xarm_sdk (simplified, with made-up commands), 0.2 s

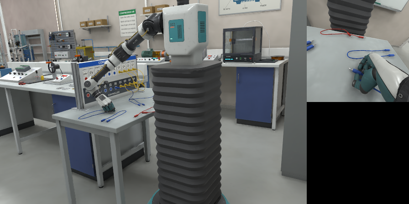R 36 -546 779, -37 12 -92, 33 95 -1, 7, tips 18 32 106, 18 64 108, 7 44 74, -10 40 66, -21 39 59. Base. Camera 1231 678 1256, -78 -57 -25, -58 81 -6
arm.set_servo_cartesian([36.4, -546.2, 778.6, -179.6, -23.0, 160.8])
arm.set_gripper_position(60)
arm.move_thumb(18.3, 31.7, 105.8)
arm.move_index(17.7, 63.6, 107.7)
arm.move_middle(6.5, 43.5, 74.3)
arm.move_ring(-9.7, 39.8, 65.7)
arm.move_little(-21.4, 38.9, 59.4)
base.move(0.0, 0.0, 0.0)

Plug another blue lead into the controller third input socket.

arm.set_servo_cartesian([33.6, -544.7, 775.0, -179.9, -27.0, 161.0])
arm.set_gripper_position(73)
arm.move_thumb(13.4, 29.8, 107.0)
arm.move_index(17.6, 63.1, 107.4)
arm.move_middle(6.5, 43.6, 74.5)
arm.move_little(-20.6, 39.5, 58.6)
base.move(-0.2, 0.0, 0.0)
